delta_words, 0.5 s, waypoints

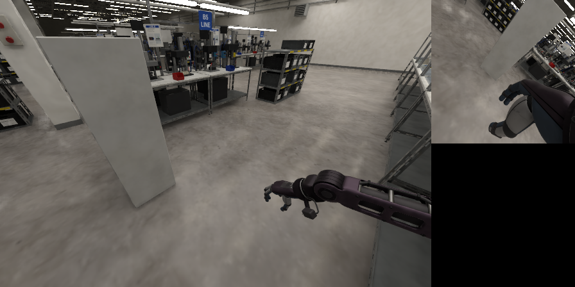R 214 476 297, 0 100 0, -69 0 72, 42, tips 13 12 105, 20 67 105, 5 67 105, -8 34 55, -18 33 50. Base. Head -14 35. Camera 599, 0 58 81, 100 0 0

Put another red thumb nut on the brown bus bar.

R right 0 open 1t500500500i500500500m500501501r500500500l500500500 B659484392 E499500
